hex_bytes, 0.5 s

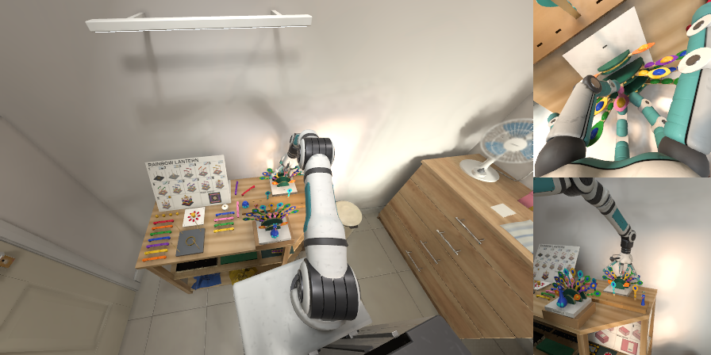R 117 825 785, -18 98 2, -27 -7 96, 22, tips 0 -19 146, 111 -36 131, 12 15 147, -11 16 147, -111 -36 131. Base. Camera 938, 0 74 67, 100 0 0

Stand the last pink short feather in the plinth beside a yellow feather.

8AA79C5C27ED7DE7FADC48008008008008008008008008008008008007F08027F2800800800
